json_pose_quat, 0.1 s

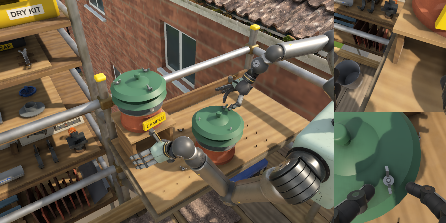R 535 -72 250, 28 49 -82, 90 -43 5, 39, tips 0 -29 145, 23 101 131, 0 28 147, -23 101 131. L 571 400 240, 77 7 -64, 9 -100 0, 126, tips 0 76 145, 23 -74 146, 0 -74 147, -23 -74 146. Base. Camera -40 822 1052, 58 -51 -63, -68 -74 -4
{"right": {"position": [0.535, -0.072, 0.250], "rotation": [0.140, -0.804, -0.515, -0.261], "gripper": 0.039, "thumb": [0.000, -0.029, 0.145], "index": [0.023, 0.101, 0.131], "middle": [0.000, 0.028, 0.147], "ring": [-0.023, 0.101, 0.131]}, "left": {"position": [0.571, 0.400, 0.240], "rotation": [0.020, -0.904, -0.043, -0.426], "gripper": 0.126, "thumb": [0.000, 0.076, 0.145], "index": [0.023, -0.074, 0.146], "middle": [0.000, -0.074, 0.147], "ring": [-0.023, -0.074, 0.146]}, "base": [0.000, 0.000, 0.000]}

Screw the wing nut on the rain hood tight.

{"right": {"gripper": 0.042, "thumb": [0.000, -0.031, 0.145], "index": [0.023, 0.102, 0.130], "middle": [0.000, 0.029, 0.147], "ring": [-0.023, 0.102, 0.130]}, "left": {"position": [0.571, 0.401, 0.240], "thumb": [0.000, 0.075, 0.145], "index": [0.023, -0.074, 0.147], "middle": [0.000, -0.075, 0.146], "ring": [-0.023, -0.074, 0.147]}}
